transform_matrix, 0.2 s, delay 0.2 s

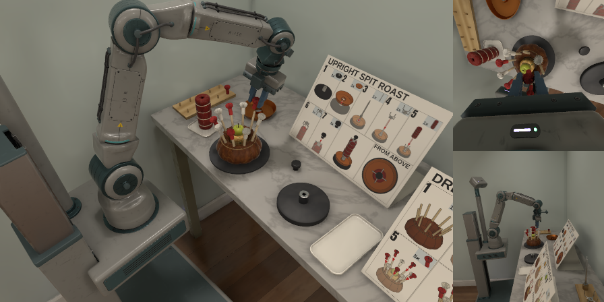R 499 -106 214, -6 28 -96, 11 -95 -29, 24. Base. Camera -141 -687 786, 49 56 -67, 71 -70 -7
matrix: 0.992 0.115 -0.057 0.499 0.126 -0.951 0.282 -0.106 -0.022 -0.287 -0.958 0.214; gripper: 0.024
base: 0.000 0.000 0.000

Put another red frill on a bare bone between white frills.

matrix: 0.992 0.113 -0.064 0.477 0.127 -0.943 0.306 -0.144 -0.026 -0.312 -0.950 0.183; gripper: 0.020
